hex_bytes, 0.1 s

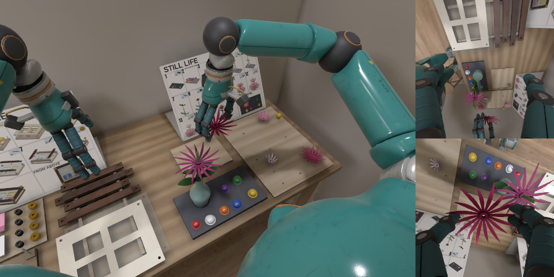R 19 460 463, -2 100 -2, -64 -3 -77, 81, tips 0 -51 146, 12 48 147, -12 47 147. L -265 406 345, 18 98 6, -32 1 95, 126, tips 0 75 145, 12 -74 147, -12 -74 147. Base. Camera 750, -1 75 66, 100 1 0

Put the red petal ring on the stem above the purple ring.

7C28D07F08077F37FF617800800800800800800800800800800800800800800800000800800800800800800800800800800800800
